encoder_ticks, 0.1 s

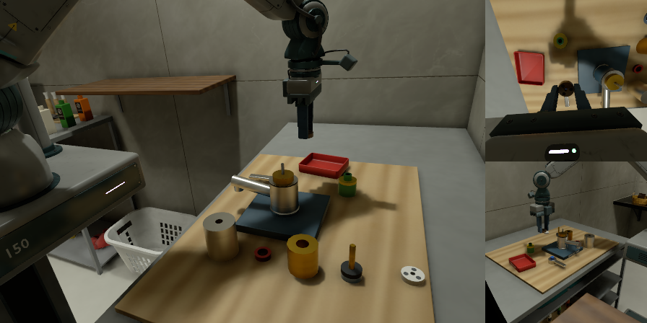R joints -35 44 10 83 -8 54 46, 500 396 164, -1 0 -100, 2 -100 0, 31. Torso joints 585. Base. Camera 681 -249 392, -43 81 -40, 90 43 -10
1648,2548,2166,2991,1953,2664,2575,31,585,0,0,2048

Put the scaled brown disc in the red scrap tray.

1605,2620,2161,2883,1950,2696,2602,24,585,0,0,2048
